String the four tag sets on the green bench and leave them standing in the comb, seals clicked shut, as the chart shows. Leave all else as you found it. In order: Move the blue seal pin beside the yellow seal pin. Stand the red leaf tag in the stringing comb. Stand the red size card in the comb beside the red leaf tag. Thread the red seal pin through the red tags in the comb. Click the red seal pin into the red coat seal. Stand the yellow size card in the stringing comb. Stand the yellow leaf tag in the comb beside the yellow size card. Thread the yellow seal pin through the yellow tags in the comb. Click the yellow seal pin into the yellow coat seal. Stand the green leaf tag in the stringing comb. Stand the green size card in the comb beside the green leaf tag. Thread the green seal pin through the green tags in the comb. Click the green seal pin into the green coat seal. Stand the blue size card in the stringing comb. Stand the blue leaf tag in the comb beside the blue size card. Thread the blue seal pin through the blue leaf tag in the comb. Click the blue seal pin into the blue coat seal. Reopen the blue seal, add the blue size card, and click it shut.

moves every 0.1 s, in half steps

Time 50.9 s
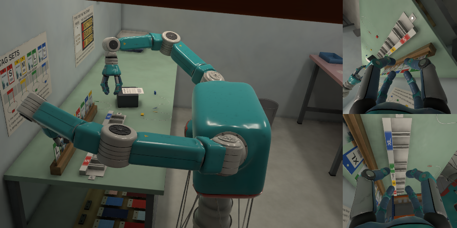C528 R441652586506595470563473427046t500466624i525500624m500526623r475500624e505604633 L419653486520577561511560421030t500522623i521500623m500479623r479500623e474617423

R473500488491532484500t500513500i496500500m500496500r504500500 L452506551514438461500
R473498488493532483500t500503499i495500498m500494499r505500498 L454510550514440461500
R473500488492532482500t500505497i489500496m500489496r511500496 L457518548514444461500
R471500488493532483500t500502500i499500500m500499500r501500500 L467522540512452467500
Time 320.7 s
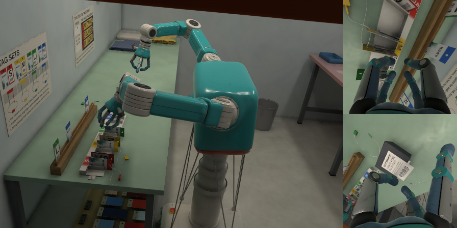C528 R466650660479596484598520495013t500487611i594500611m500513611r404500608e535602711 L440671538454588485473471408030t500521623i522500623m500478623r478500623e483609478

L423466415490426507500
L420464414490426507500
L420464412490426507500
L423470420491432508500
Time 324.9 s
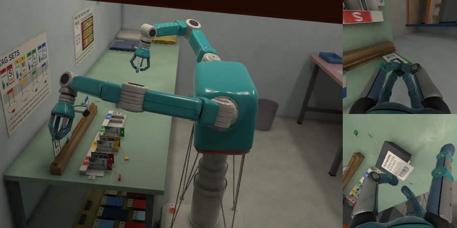C528 R466650660479596484598520495013t500487611i594500611m500513611r404500608e535602711 L407663498487578438563458434000t500506623i507500622m500493623r493500623e477615496

L530488540484556477500
L537498547478568473500e509470481
L540502548475570472500e511470485
L541504550474570470500
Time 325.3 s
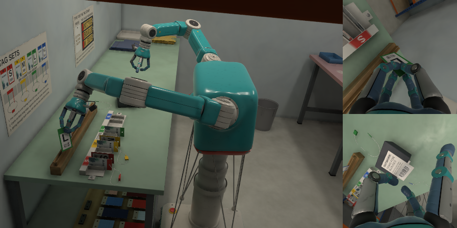C528 R466650660479596484598520495013t500487611i594500611m500513611r404500608e535602711 L413661507473572436522440423000t500506623i507500622m500493623r493500623e479609492

L539508551472568469500
L540510548468566470500
L540510548467566468500
L539508546465566469500
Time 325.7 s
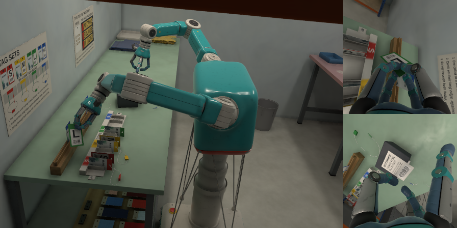C528 R466650660479596484598520495013t500487611i594500611m500513611r404500608e535602711 L421663518457566439468425442000t500506623i507500622m500493623r493500623e480605492

L540508548463566470500
L540508548462564471500
L540508548460564471500t500488492i485500491m500516490r516500490e505476528
L538504549457564475500e505478533
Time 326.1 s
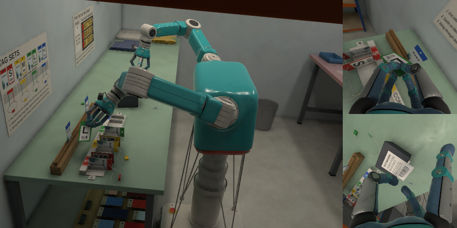C528 R466650660479596484598520495013t500487611i594500611m500513611r404500608e535602711 L430666530441561447430429497000t500506623i507500622m500493623r493500623e481601497

L538502549455562476500e505482533
L538504549453562476500e506482534
L537502552453562476500e507480538
L536502550451560477500e508480540
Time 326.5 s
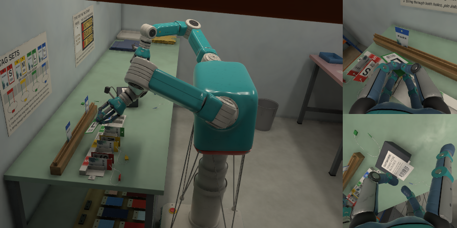C528 R466650660479596484598520495013t500487611i594500611m500513611r404500608e535602711 L438667542428556458431452554000t500506623i507500622m500493623r493500623e483597505

L536502550450560480500
L538504549448560481500
L539506546447558481500
L539510546445558482500
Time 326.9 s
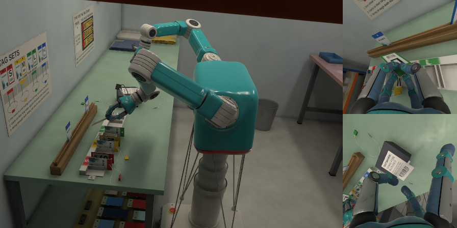C528 R466650660479596484598520495013t500487611i594500611m500513611r404500608e535602711 L445668552421554470456485588000t500506623i507500622m500493623r493500623e485592514

L538514545444558480500
L539518542444556480500e518486547
L540522539445556482500e520488548
L542528537445556482500
